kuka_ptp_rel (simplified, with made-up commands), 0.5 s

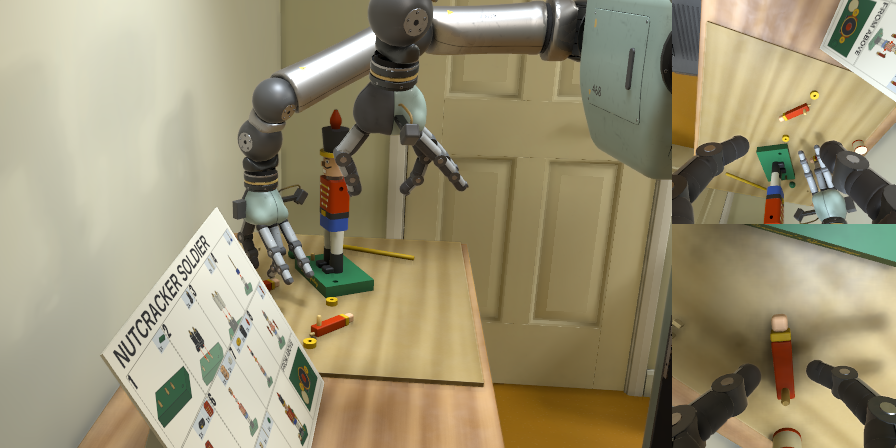R joints 92 6 -128 46 -63 27 9, 681 -148 60, -1 0 -100, -61 79 0, 33, tips 0 -26 145, 23 103 129, 0 24 147, -23 103 129. L joints 128 44 -119 109 -65 30 -18, 518 177 304, 3 -25 -97, 100 7 1, 52, tips 0 36 145, 23 -103 129, 0 -34 146, -23 -103 129. Torso joints 776. Base. Camera 668 1179 590, -8 -94 -32, -100 8 2

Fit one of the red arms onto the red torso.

R: PTP_REL {A1 -3.94, A2 -2.19, A3 -1.65, A4 -4.94, A5 2.01, A6 0.13, A7 -0.41}
R: GRIP(27.3)
R: SET_thumb({thumb_x 0.0, thumb_y 1.4, thumb_z -0.1})
R: SET_index({index_x 0.0, index_y -1.0, index_z -0.2})
R: SET_middle({middle_x 0.0, middle_y -2.6, middle_z -0.1})
R: SET_ring({ring_x 0.0, ring_y -1.3, ring_z 0.1})
L: PTP_REL {A1 0.03, A2 0.04, A3 0.02, A4 0.10, A5 -0.01, A6 -0.03, A7 0.06}
L: GRIP(51.8)
